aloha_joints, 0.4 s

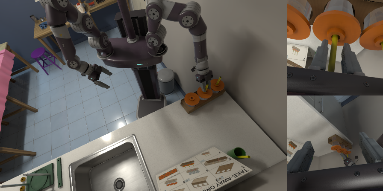R joints 11 18 -6 147 -131 -43 31, 288 -117 347, -5 53 -85, -100 -8 1, 94. L joints 75 8 81 79 113 24 -156, 233 514 159, 46 26 -85, -50 87 -1, 30. Torso joints 964. Base. Camera 763 291 998, -48 -21 -85, -11 98 -18
[1.312, 0.134, 1.405, 1.373, 1.976, 0.424, -2.715, 0.32, 0.197, 0.312, -0.101, 2.571, -2.284, -0.742, 0.536, 1.00, 0.964, 0.000, 0.000, 0.000]

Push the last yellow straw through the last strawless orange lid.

[1.312, -0.011, 1.152, 1.672, 1.760, 0.396, -2.479, 0.32, 0.196, 0.312, -0.101, 2.571, -2.284, -0.743, 0.537, 1.00, 0.964, 0.000, 0.000, 0.000]
